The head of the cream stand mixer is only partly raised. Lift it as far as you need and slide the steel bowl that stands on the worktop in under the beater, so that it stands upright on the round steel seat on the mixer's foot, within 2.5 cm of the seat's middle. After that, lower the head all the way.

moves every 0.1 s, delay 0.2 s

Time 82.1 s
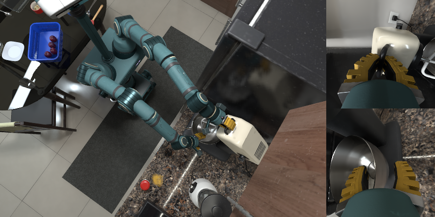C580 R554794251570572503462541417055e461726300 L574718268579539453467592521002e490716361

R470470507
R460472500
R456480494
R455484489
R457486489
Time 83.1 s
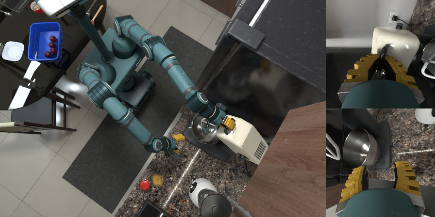C580 R521776248570571503462541417055e436700300 L574718268579539453467592521002e490716361

hold
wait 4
L491503506501500503500
L484510511503500506500
L476519515505500509500
R499499501 L472525518507500511500
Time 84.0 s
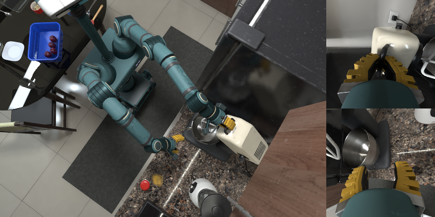C580 R521776248570572503462541417055e435700300 L573719269579541453465591521002e489715362

L471529518507500512500
L472530517506500511500
L473533517505500508506e495485515
L474534516504500506497e494487512
L477535514503500505500e492489508
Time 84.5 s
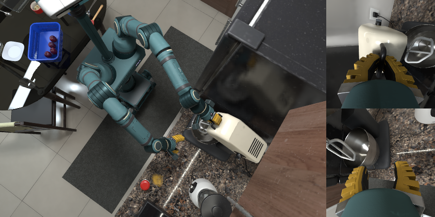C580 R521776248570572503462541417055e435700300 L561733276570559459450581530002e485703370

L479537513503500504500e493492504
L484543510503500504500
L486543508503500504500
L489535506503500504500
L493526504
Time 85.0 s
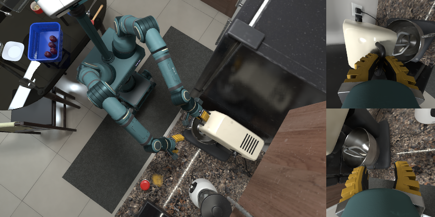C580 R521776248570572503462541417055e435700300 L551752283565566462443575533006e482699374

L495521502502500502500
L497515501
L499509500502500501500
L500508500502500501513
L499506500
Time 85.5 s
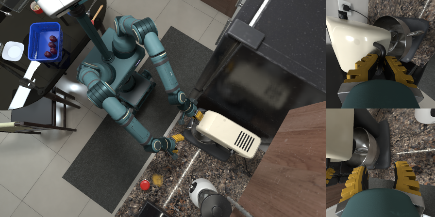C580 R521775248570572503462541417055e435700300 L547765285563568462441573534006e480699372

L498505501
hold
hold
hold
hold
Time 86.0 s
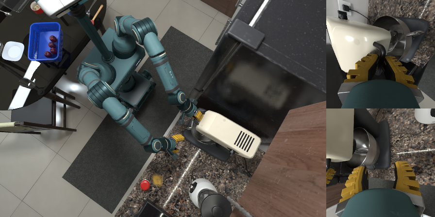C580 R521776248570572503462541417055e435700300 L547765285563568462441573534006e479699372

hold
hold
L497495501502500501509
L490487505502500503540
L481473511502500504531
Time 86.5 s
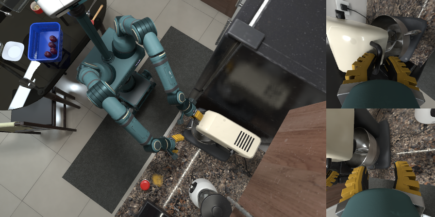C580 R520775248570571503462541417055e435700300 L546766286562569463440572535022e479699372

L473463517503500505500
L470466518504500505500
L473469516504500505500
L478476512503500505500
L485483509502500504500
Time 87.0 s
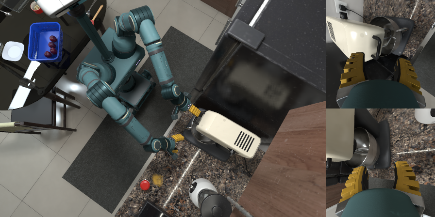C580 R520775248570571503462541417055e435700300 L535753292557575466436566538063e476691382

L493492505
L498498501
hold
hold
hold
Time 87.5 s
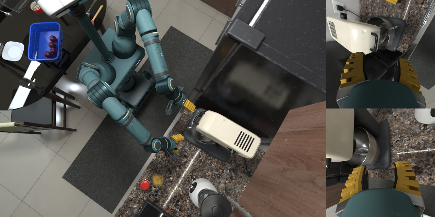C580 R521776248570572503462541417055e435700300 L528746296553579469432562540063e474687389

hold
hold
hold
hold
hold
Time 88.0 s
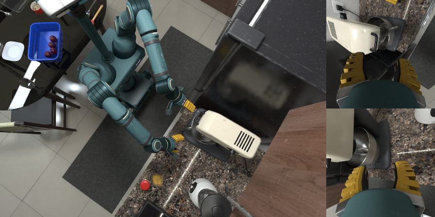C580 R521776248570572503462541417055e435700300 L528746296553579469432561541063e474687389

hold
hold
hold
hold
hold
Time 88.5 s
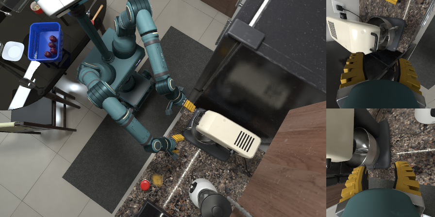C580 R521776248570572503462541417055e435700300 L528746296553579469432561541063e474687389

done
